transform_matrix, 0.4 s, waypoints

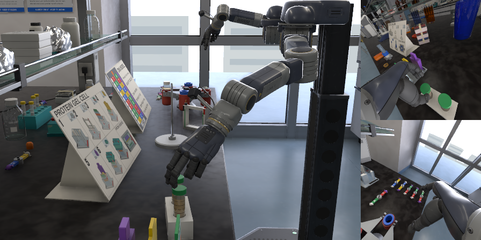R 397 -583 317, 32 -7 -95, 9 -99 10, 96, tips 15 -12 123, 24 106 124, 6 106 125, -10 40 66, -21 39 60. L 463 799 151, 34 -10 -94, -49 -87 -8, 51, tips 15 -14 124, 24 -80 125, 6 -80 125, -10 -40 66, -21 -39 60. Base. Camera 417 1668 545, 5 -96 -28, -100 -5 0
right matrix: 0.944 0.092 0.317 0.397 0.120 -0.990 -0.069 -0.583 0.308 0.103 -0.946 0.317; gripper: 0.096; thumb: 0.015 -0.012 0.123; index: 0.024 0.106 0.124; middle: 0.006 0.106 0.125; ring: -0.010 0.040 0.066; little: -0.021 0.039 0.060
left matrix: 0.804 -0.489 0.339 0.463 -0.485 -0.869 -0.104 0.799 0.345 -0.081 -0.935 0.151; gripper: 0.051; thumb: 0.015 -0.014 0.124; index: 0.024 -0.080 0.125; middle: 0.006 -0.080 0.125; ring: -0.010 -0.040 0.066; little: -0.021 -0.039 0.060
base: 0.000 0.000 0.000

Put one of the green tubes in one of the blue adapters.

right matrix: 0.944 0.092 0.318 0.397 0.119 -0.991 -0.067 -0.583 0.308 0.102 -0.946 0.317; ring: -0.010 0.041 0.066
left matrix: 0.801 -0.488 0.346 0.462 -0.482 -0.869 -0.111 0.798 0.355 -0.078 -0.932 0.147; gripper: 0.045; thumb: 0.015 -0.019 0.124; index: 0.024 -0.075 0.125; middle: 0.006 -0.075 0.125; little: -0.021 -0.039 0.059
